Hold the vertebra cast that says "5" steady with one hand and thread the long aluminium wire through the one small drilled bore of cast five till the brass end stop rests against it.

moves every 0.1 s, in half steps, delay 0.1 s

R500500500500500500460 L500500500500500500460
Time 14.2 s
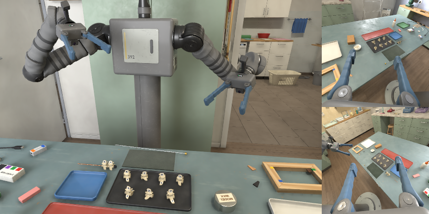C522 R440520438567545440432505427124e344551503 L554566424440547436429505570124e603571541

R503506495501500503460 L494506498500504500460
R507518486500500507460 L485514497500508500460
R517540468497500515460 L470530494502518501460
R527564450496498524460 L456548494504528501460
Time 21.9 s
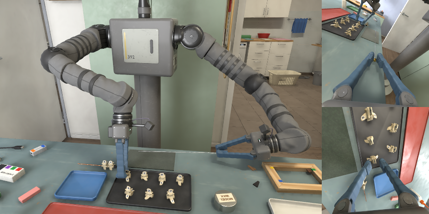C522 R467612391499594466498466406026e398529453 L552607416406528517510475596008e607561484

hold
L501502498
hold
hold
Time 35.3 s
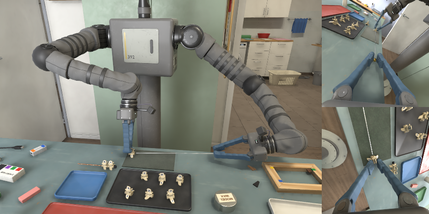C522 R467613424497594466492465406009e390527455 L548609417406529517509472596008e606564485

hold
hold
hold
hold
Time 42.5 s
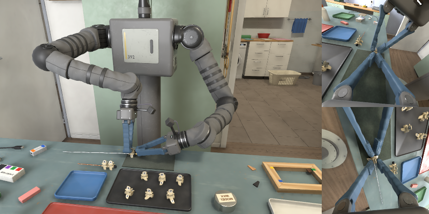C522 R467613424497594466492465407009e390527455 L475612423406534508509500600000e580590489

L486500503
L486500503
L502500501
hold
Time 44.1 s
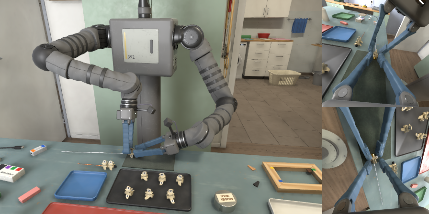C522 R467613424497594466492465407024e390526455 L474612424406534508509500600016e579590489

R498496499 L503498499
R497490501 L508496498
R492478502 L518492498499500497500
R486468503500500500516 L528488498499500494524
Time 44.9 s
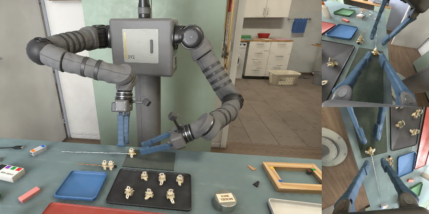C522 R461604425497594466492466406040e385521456 L482608423410543508509500600035e585585488

R447454514 L558458494496500463500
R462466510504500501500 L554462496498500464500e542444463
R479482505 L544470496498500472500
L529478496499500480500
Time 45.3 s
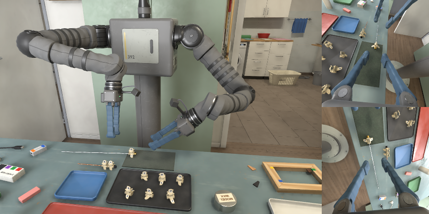C522 R453596427498595469492469405040e374514460 L492601422422562506508500600040e595575482

L516488499
L507496500501502496500
R500500500
hold
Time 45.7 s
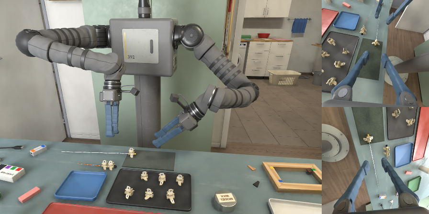C522 R452595428497595469492469405040e374514461 L495599422426567506509500600040e598570479

hold
hold
hold
hold
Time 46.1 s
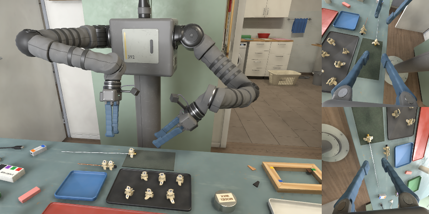C522 R452595428497595469492469405040e374514461 L495599422427567507509500600040e598570479

hold
hold
hold
hold
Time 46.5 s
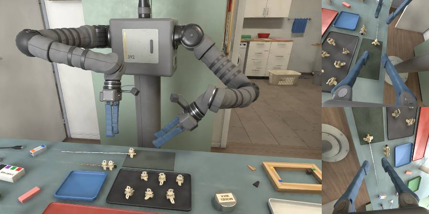C522 R452595428497595469492469405040e374514461 L495599422426567507509500600040e598570479

hold
hold
hold
hold
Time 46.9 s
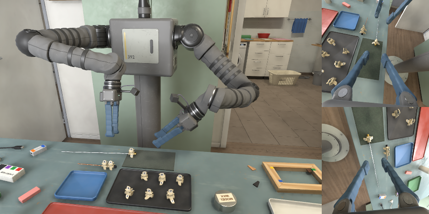C522 R452595428497595469492469405040e374514461 L495599422426567507509500600040e598570479

hold
hold
hold
hold
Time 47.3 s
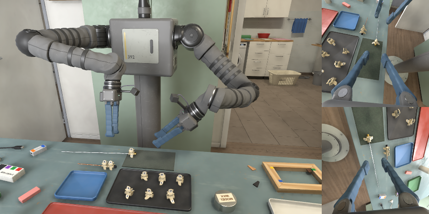C522 R452595428497595469492469405040e374514461 L495599422426567507509500600040e598570479

hold
hold
hold
hold
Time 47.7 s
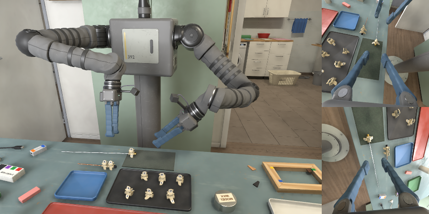C522 R452595428497595469492469405040e374514461 L495599422426567507509500600040e598570479

done
